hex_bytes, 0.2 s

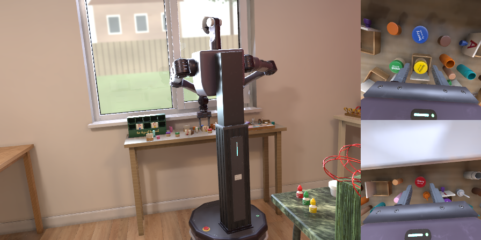R 442 408 2221, -4 97 25, 99 0 14, 46. L 166 441 2115, 0 100 0, 99 0 14, 59. Base. Camera 481, -1 17 98, 100 7 0

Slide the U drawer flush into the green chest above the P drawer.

80080080080080080094F73580081C800800800764800800800
